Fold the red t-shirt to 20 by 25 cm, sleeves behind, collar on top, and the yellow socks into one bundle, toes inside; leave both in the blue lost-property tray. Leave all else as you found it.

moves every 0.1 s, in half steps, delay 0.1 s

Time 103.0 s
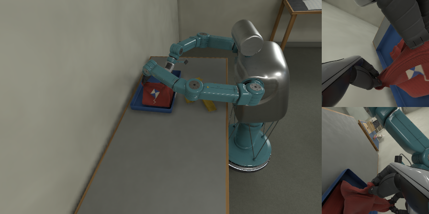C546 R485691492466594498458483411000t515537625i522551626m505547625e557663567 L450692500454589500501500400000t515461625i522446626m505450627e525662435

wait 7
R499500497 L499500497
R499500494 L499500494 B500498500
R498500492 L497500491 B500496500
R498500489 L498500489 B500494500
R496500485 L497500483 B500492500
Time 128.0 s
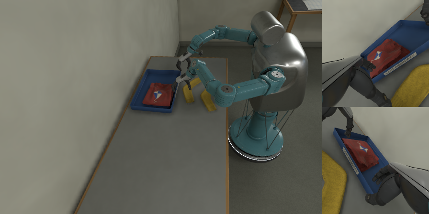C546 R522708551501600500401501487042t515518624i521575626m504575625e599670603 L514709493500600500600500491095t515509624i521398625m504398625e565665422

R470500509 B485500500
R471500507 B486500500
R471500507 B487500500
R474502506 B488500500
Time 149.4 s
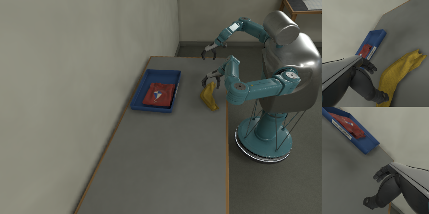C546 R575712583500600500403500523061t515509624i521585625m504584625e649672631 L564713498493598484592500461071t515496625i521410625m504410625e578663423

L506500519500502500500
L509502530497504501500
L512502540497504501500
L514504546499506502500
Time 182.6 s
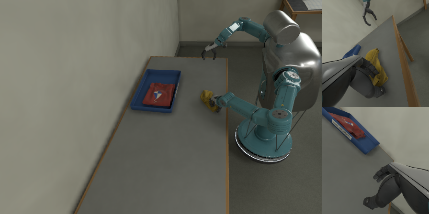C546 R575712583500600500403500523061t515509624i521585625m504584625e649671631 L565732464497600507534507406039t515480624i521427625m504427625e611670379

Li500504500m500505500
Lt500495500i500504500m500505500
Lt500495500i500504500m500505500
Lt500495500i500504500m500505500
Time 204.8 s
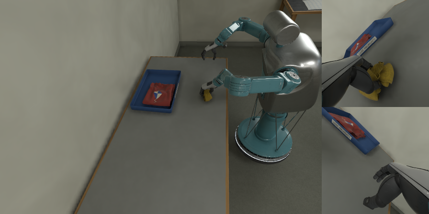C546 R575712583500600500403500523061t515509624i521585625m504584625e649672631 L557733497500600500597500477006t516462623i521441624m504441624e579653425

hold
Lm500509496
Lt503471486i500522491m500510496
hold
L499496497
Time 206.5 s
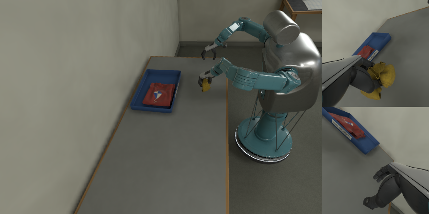C546 R575712583500600500403500523061t515509624i521585625m504584625e649672631 L554713503500600499592500462004t518463623i529445625m504442625e583642424

L498496503
hold
hold
hold
hold
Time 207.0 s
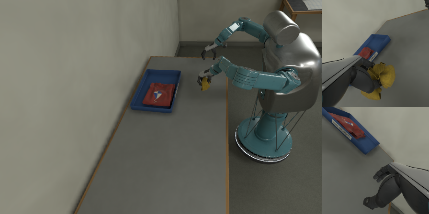C546 R575712583500600500403500523061t515509624i521585625m504584625e649672631 L553712504500600499592500461004t517463623i529445625m503442625e583641425

B502500500
B504499500
B505498500
L499500502 B506498500
B507498500
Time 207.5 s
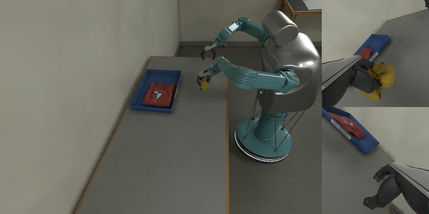C546 R573712584500600500403500523061t515509624i521585625m504584625e647672632 L551712505500600499592500461004t517463623i529445625m503442625e582641426

B508498500
B509498500
B509498500
B509497500
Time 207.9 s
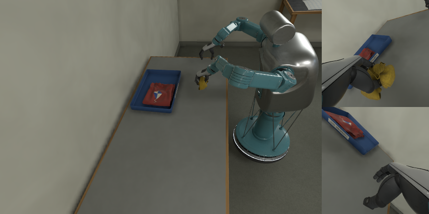C546 R570712585500600500403500523061t515509624i521585625m504584625e643672634 L548712507500600499592500461004t517463623i529445625m503442625e578641428

B510497500
B510498501
B509498501
B508498500
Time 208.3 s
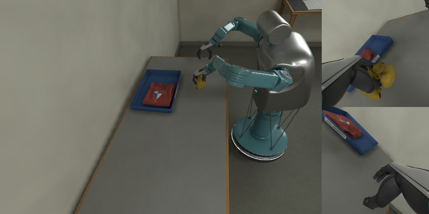C546 R566712587500600500403500523061t515509624i521585625m504584625e639672636 L544712509500600499592500461004t517463623i529445625m503442625e574642429

B507498500
B507498500
B506498500
B504499500
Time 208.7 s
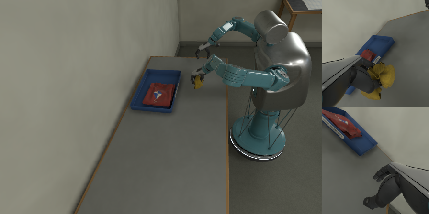C546 R563712589500600500403500523061t515509624i521585625m504584625e636672637 L541712510500600500592500461004t517463623i529445625m503442625e572641431

B502499500
hold
B501500500
B502500500
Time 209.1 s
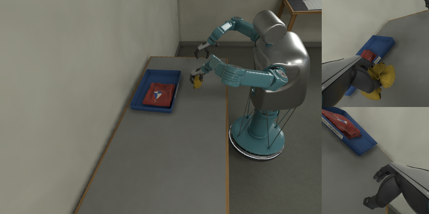C546 R562712589500600500403500523061t515509624i521585625m504584625e636672638 L540712511500600499592500461004t517463623i529445625m503442625e571641431

B503499500
L500500500 B505499500
B506498500
B507498500
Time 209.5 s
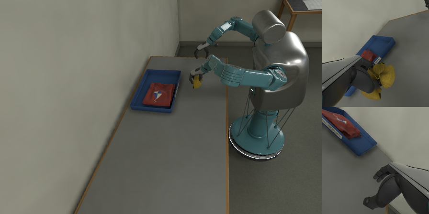C546 R561712590500600500403500523061t515509624i521585625m504584625e634672639 L539712511500600499592500461004t517463623i529445625m503442625e569641432

B508498500
B509498500
B510497500
B510497500
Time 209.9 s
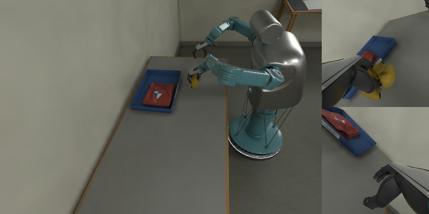C546 R557712592500600500403500523061t515509624i521585625m504584625e631672641 L535712513500600500592500461004t517463623i529445625m503442625e566641434

B509498500
B509498500
B509498501
B509498501
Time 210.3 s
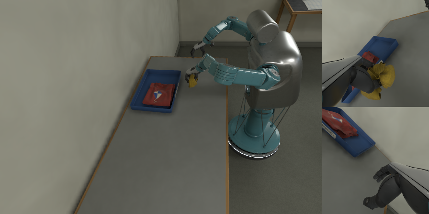C546 R553712594500600500403500523061t515509624i521585625m504584625e627672643 L532712515500600500592500461004t517463623i529445625m503442625e562641436

B508498500
B506498500
B505498500
B504499500
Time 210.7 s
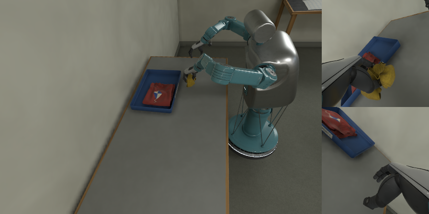C546 R550712595500600500403500522061t515509624i521585625m504584625e624672644 L529712517500600499592500461004t517463623i529445625m503442625e559641438

hold
B501500500
hold
B502499500
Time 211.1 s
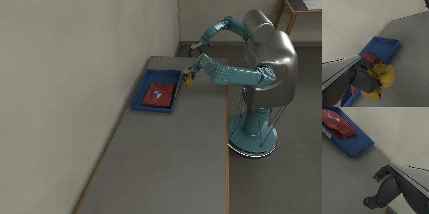C546 R549712596500600500403500522061t515509624i521585625m504584625e623672644 L528712517500600500592500461004t517463623i529445625m503442625e559641438

B504499500
B505498500
B506498500
B508498500
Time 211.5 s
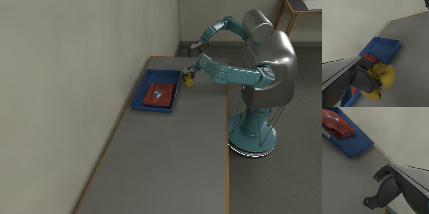C546 R548712597500600500403500522061t515509624i521585625m504584625e621672646 L526712518500600500592500461004t517463623i529445625m503442625e557641439

B509498500
B509498500
B509497500
B510497500
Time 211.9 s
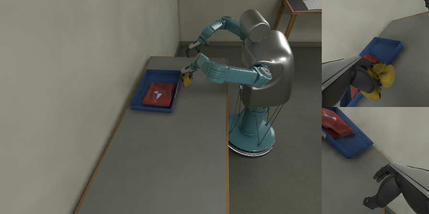C546 R544712599500600500403500522061t515509624i521585625m504584625e618672648 L523712520500600499592500461004t517463623i529445625m503442625e553641441

B510498500
B509498500
B508498500
B508498500
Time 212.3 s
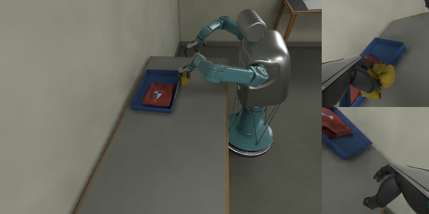C546 R540712601500600500403500522061t515509624i521585625m504584625e614672650 L519712522500600500592500461004t517463623i529445625m503442625e549641443

B507498500
B506498501
B504499501
B502499500
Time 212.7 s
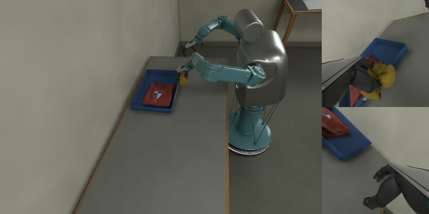C546 R538712602500600500403500522061t515509624i521585625m504584625e611672651 L516712523500600499592500461004t517463623i529445625m503442625e547641444

hold
hold
hold
hold
